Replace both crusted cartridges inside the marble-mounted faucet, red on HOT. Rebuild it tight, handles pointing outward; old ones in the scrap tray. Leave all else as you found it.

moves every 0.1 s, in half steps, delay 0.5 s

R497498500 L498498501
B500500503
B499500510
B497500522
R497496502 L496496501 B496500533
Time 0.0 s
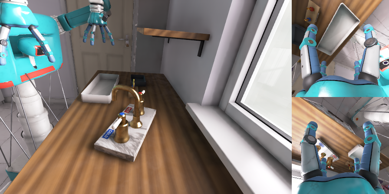C526 R418523356500600500511500599126t500427623i572500623m500572623r428500623e377483297 L443517442500600501489501401126t500573623i573500623m500427623r427500623e431476511

B495502542
R501498502 B494503551
L501498502 B493504560
R501498502 L500498503 B493505568
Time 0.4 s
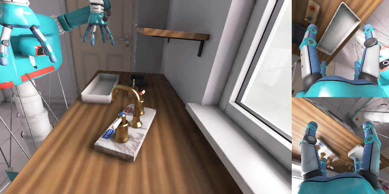C526 R420523358499600500508500600126t500427623i572500623m500572623r428500623e380483298 L443518444500600501491501400126t500573623i573500623m500427623r427500623e428476513

B492507575
R501498502 B491509580
B491511586
L498498501 B491514589
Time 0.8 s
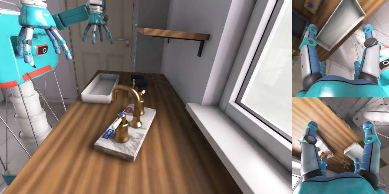C526 R427523369500600500494500600126t500427623i572500623m500572623r428500623e397483304 L437517457500600501505501400126t500573623i573500623m500427623r427500623e413476523

B491516590
R500498500 B491518591
B492521590
B494523588
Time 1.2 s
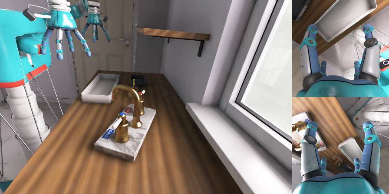C526 R434523383500600500477500597126t500427623i572500623m500572623r428500623e413483312 L429517472500600501523501403126t500573623i573500623m500427623r427500623e397476532

B496525585
B498527574
B499529560
B499531544
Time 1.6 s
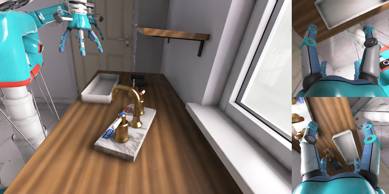C526 R439523402500600500457500590126t500427623i572500623m500572623r428500623e434483329 L415518488500600501543501410126t500573623i573500623m500427623r427500623e371476540

B500533531
R498496497 B501534524
L500496500
R500498497
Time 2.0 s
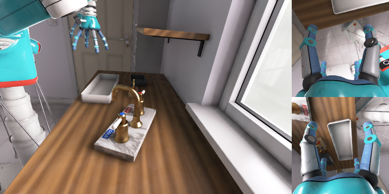C526 R441523422500600499439500579126t500427623i572500623m500572623r428500623e451483349 L400517501500600500561501420126t500573623i573500623m500427623r427500623e345476543

hold
hold
hold
hold
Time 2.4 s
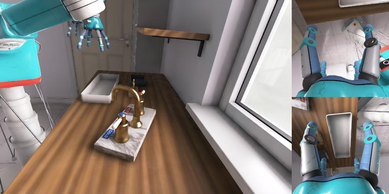C526 R442523431500600499432500574126t500427623i572500623m500572623r428500623e459483362 L394518507500600500567500426126t500573623i573500623m500427623r427500623e333476542

hold
hold
hold
hold
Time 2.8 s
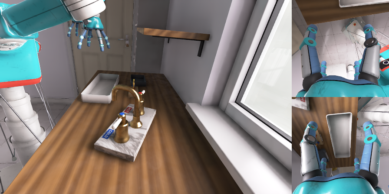C526 R442523431500600499432500574126t500427623i572500623m500572623r428500623e459483361 L394517506500600500567501426126t500573623i573500623m500427623r427500623e334476542

R508500494500508500500t500505500i495500500m500495500r505500500 B500500500
R516504485502516499500t500512500i488500500m500488500r512500500
R524508476502524499500
R536512471500532500500t500510499i490500499m500490499r510500499
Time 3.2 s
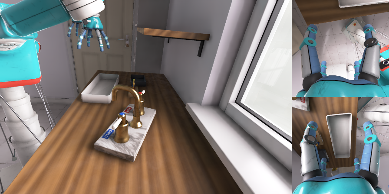C526 R442523430500600500433500574126t500427623i572500623m500572623r428500623e459483361 L394517506500600500567501425126t500573623i573500623m500427623r427500623e334476542

R542514472500536500500t500506500i490500500m500490500r510500500
R542514469500538500500t500505500i489500500m500489500r511500500
R541514468500538500500t500505500i488500500m500488500r512500500
R541514468500538500500t500506500i489500500m500489500r511500500
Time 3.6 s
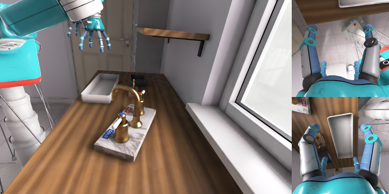C526 R444524428500600500439500579115t500436624i564500624m500564624r436500624e458483358 L394517506500600500567501425126t500573623i573500623m500427623r427500623e334476542

R542514469500538500500t500507500i489500500m500489500r511500500
R542514469500538500500t500508500i488500500m500488500r512500500
R542514469499538498500t500509500i488500500m500488500r512500500
R541514468499538498500t500509500i493500500m500493500r507500500
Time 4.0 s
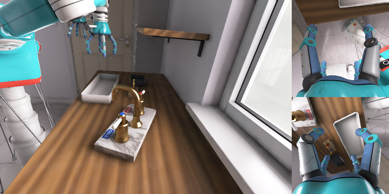C526 R454527422500600500463500593095t500444623i552500623m500552623r448500623e456484350 L394517506500600500567501425126t500573623i573500623m500427623r427500623e334476542

R541514468500538500500t500511500i494500500m500494500r506500500
R542514469502538499500t500512500m500496500r504500500
R542514469502538499500t500504499i492500498m500492498r508500498
R542514469500536500500t500513496i478500492m500479492r521500492
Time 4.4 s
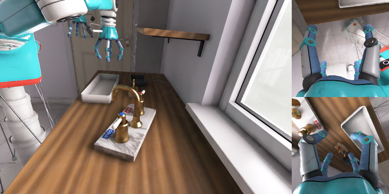C526 R463531415500600500492500600073t500453623i539500623m500539623r461500623e453485344 L395517506500600500567501425126t500573623i573500623m500427623r427500623e334476542

R542514469500536500500t500504499i496500499m500496499r504500499
R542514469500538500500t500512497i488500496m500488496r512500496
R541514468499538498500t500497502i511500504m500511504r489500504
R541514468499538498500i510500503
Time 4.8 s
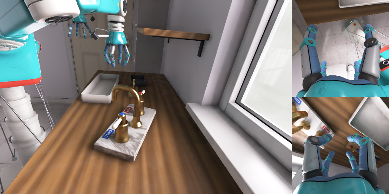C526 R473535409500600500522500598053t500466623i532500623m500532623r468500623e451486339 L395517506500600500567501425126t500573623i573500623m500427623r427500623e334476542

R542512469500538500500
R542514469500538500500
R542514469500538500500
R539516469502536499500
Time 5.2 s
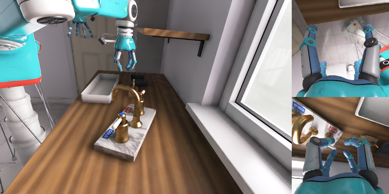C526 R483539402500600500549500587031t500475621i519500620m500519620r481500620e449487337 L395517506500600500567501425126t500573623i573500623m500427623r427500623e334476542

R538524470500536497500
R534534473499532498500
R523540484500520500500
R509538493500508500500e504502505
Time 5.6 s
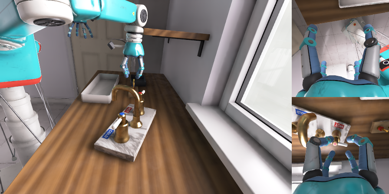C526 R492542395499600500572501569047t500470623i530500623m500530623r470500623e449488336 L395517506500600500567501425126t500573623i573500623m500427623r427500623e334476542

R500522497
hold
hold
hold
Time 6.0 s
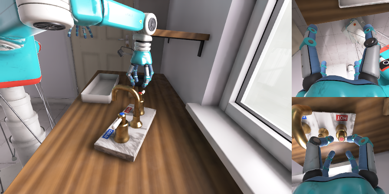C526 R500549389500600500587500549048t500469623i530500623m500530623r470500623e450490337 L395517506500600500567501425126t500573623i573500623m500427623r427500623e334476542

hold
hold
R497496500
R497494500
hold
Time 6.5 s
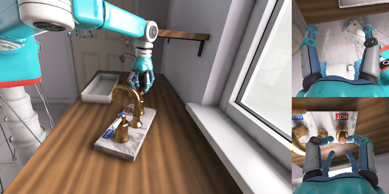C526 R501554389500600500588500548048t500469623i530500623m500530623r470500623e450490337 L395517506500600500567501425126t500573623i573500623m500427623r427500623e334476542

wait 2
R497518505
R496536511
R498544507
R498538501t500504500i496500500m500495500r505500500
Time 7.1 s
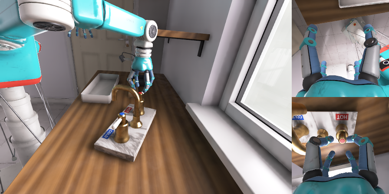C526 R501553389500600500588500548048t500469623i530500623m500530623r470500623e450490337 L395517506500600500567501425126t500573623i573500623m500427623r427500623e334476542

R499524498t500505500i495500500
R499508498t500505500i495500500m500495500r505500500
Rt500505500i495500500m500495500r505500500
Rt500505500i495500500m500495500r505500500
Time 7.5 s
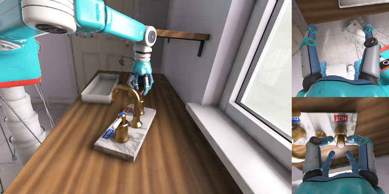C526 R500559391500600500588500548048t500469623i530500623m500530623r470500623e451491338 L395517506500600500567501425126t500573623i573500623m500427623r427500623e334476542

Rt500505500i495500500m500495500r505500500
Rt500505500i495500500m500494500r506500500
Rt500505500i495500500m500494500r506500500
Rt500505500i495500500m500494500r506500500
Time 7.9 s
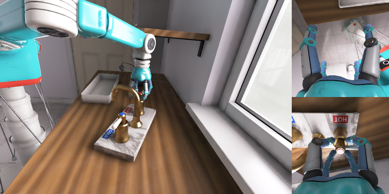C526 R500564391500600500588500548037t500475623i525500623m500525623r475500623e452493339 L395517506500600500567501425126t500573623i573500623m500427623r427500623e334476542

Rt500505500i495500500m500494500r506500500
Rt500500499i497500500m500499499r501500499
R500496500t500504498i494500498m500493497r507500497
R500486500t500507496i489500495m500488494r512500494
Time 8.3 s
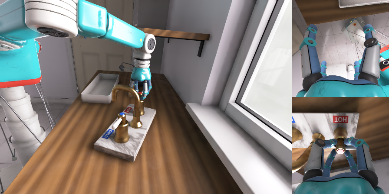C526 R500564391500600500588500548026t500480623i521500623m500520623r480500623e452493338 L395517506500600500567501425126t500573623i573500623m500427623r427500623e334476542

R497472500t500510495i486500492m500484492r515500492
R497458500r514500493
R497448500t500509496
R496428501
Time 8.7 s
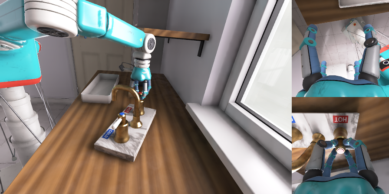C526 R500563391500600500588500548023t500482624i518500624m500518624r482500624e452493338 L395517506500600500567501425126t500573623i573500623m500427623r427500623e334476542

R491414505
R475408517500496500500
R455416530500492500500
R436448545500490500500
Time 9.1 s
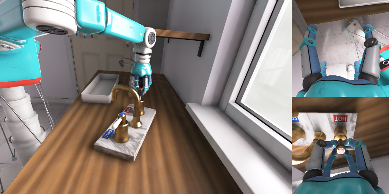C526 R500557391500600500588500548020t500484622i517500623m500517623r484500623e451492338 L395517506500600500567501425126t500573623i573500623m500427623r427500623e334476542

R422480557500488500500
R416500561501486502500
R414510563501486502500
R414512563500486500500e514496524
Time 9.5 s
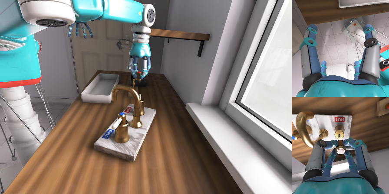C526 R495537395500600500586500550020t500484623i517500623m500517623r484500623e450487337 L395517506500600500567501425126t500573623i573500623m500427623r427500623e334476542

R413512561500486500500
R413512561501486502500
R416514561501486502500
R418520560501486502500
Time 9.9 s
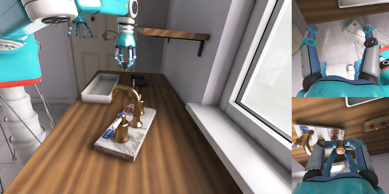C526 R477536408500600500581500559020t500484623i517500623m500517623r484500623e451487340 L395517506500600500567501425126t500573623i573500623m500427623r427500623e334476542

R422532557501486502500
R438556544500488500500
R455580530500492500500e520530545
R469594519
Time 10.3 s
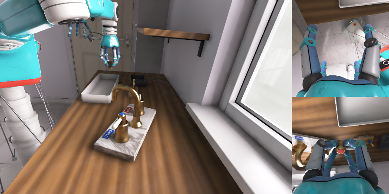C526 R461539420500600500575500566020t500484623i517500623m500517623r484500623e454487346 L395517506500600500567501425126t500573623i573500623m500427623r427500623e334476542

R480598513502496499500
R488600507
R492598503
R497584500
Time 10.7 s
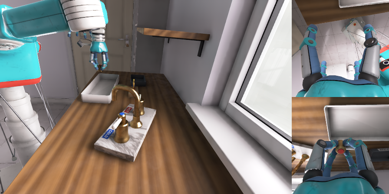C526 R445550431500600499568500573020t500484623i517500623m500517623r484500623e461491359 L394517506500600500567501425126t500573623i573500623m500427623r427500623e334476542

R499564498
R499542498
R499524498500500500500t500506498i490500496m500489495r510500496
R499510498t500502500i496500499m500496499r503500499
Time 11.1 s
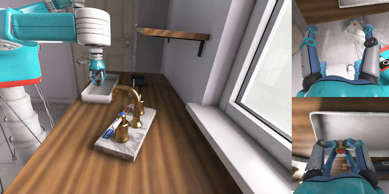C526 R441575434500600500567500575020t500484623i517500623m500517623r484500623e464504367 L395517506500600500567501425126t500573623i573500623m500427623r427500623e334476542

R499500498t500499500i501500500m500501500r499500500
Rt500498499i502500500m500502500r498500500
Rt500497500i503500500m500504500r497500500
Rt500496500i504500500m500504500r496500500
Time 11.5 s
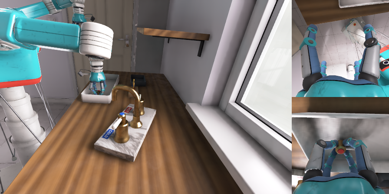C526 R441586434500600500567500575020t500484623i517500623m500517623r484500623e465510368 L395517506500600500567501425126t500573623i573500623m500427623r427500623e334476542

Rt500489500i511500500m500512500r488500500
Rt500490500
Rt500492500r491500500
hold
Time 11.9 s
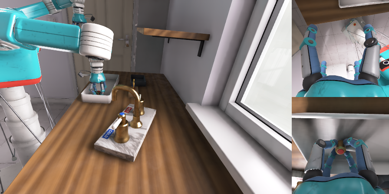C526 R441587434500600500567500575025t500481623i519500623m500519623r482500623e465511368 L395517506500600500567501425126t500573623i573500623m500427623r427500623e334476542

hold
hold
hold
hold
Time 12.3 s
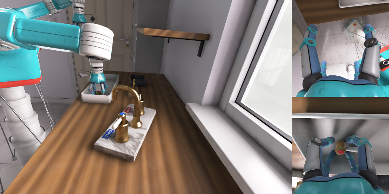C526 R441587434500600500567500575044t500471623i528500623m500528624r472500623e465511368 L395517506500600500567501425126t500573623i573500623m500427623r427500623e334476542

R499468498t500492500i508500500m500508500r492500500
R499438498e499458493
R500420500i507500500
R500410497500502500500
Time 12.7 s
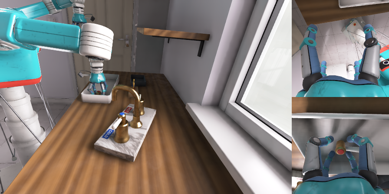C526 R441587434500600500567500575048t500469623i530500623m500531624r469500623e465511368 L395517506500600500567501425126t500573623i573500623m500427623r427500623e334476542

R508402494500506500500
R516400488500510500500
R528406478500516500500
R541420468500524500500
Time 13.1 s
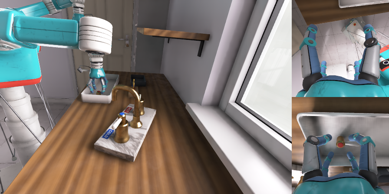C526 R441578434500600500567500575061t500463623i536500623m500537624r463500624e464507367 L395517506500600500567501425126t500573623i573500623m500427623r427500623e334476542

R552448459500532500500
R558474454500536500500
R562486453500536500500
R562486453500536500500
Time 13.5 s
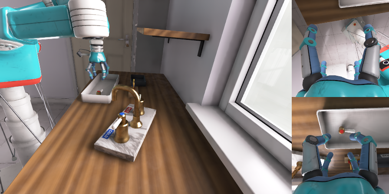C526 R445555431501600500572500569064t500461623i538500623m500539624r462500623e461493360 L394517506500600500567501425126t500573623i573500623m500427623r427500623e334476542

R560486453500536500500
R560486453500534500500
R560486453500534500500
R561486454499536498500
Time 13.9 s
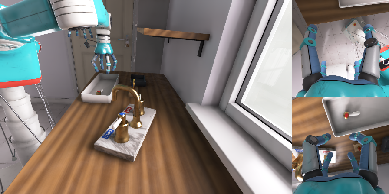C526 R456548423500600500586500551064t500461623i538500623m500539624r461500623e458490351 L395517506500600500567501425126t500573623i573500623m500427623r427500623e334476542

R561486454499536498500
R560486453500536500500
R560486453500536500500
R558486454500536500500
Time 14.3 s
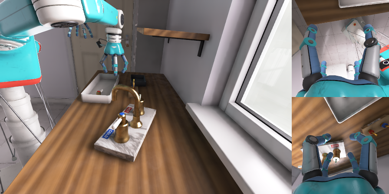C526 R470545413500600501596500526064t500461623i538500623m500539624r461500623e453488342 L395517506500600500567501425126t500573623i573500623m500427623r427500623e334476542

R559494456499536498500
R559506456499534498500
R547536463500528500500e502502503
R533562474500520500500e505510503
